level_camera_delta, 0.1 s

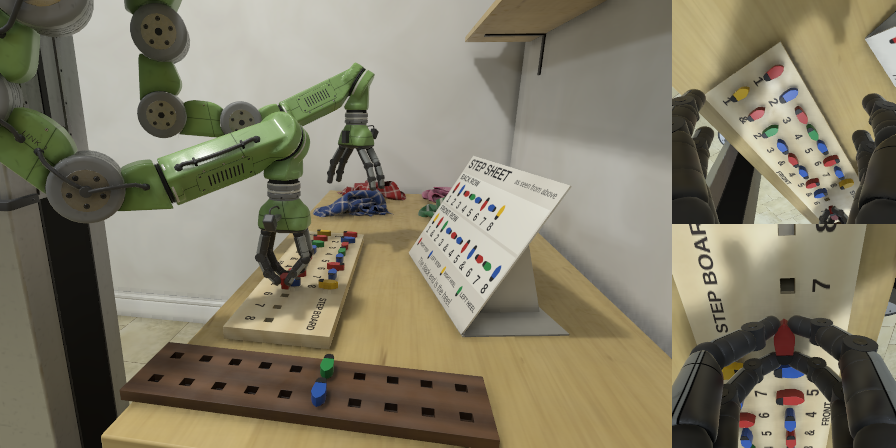R -91 307 741, 0 100 -1, -99 0 17, 5, tips 18 -10 146, 18 11 146, -18 11 147, -18 -10 146. L 53 191 1115, 0 100 0, 74 0 -68, 126, tips 18 74 147, 18 -74 147, -18 -74 147, -18 74 147. Base. Camera 379, 0 27 96, 100 -1 0

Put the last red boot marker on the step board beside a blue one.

R496513508501500501495t500511495i500484493m500483493r500517493 L500500500 B500500500
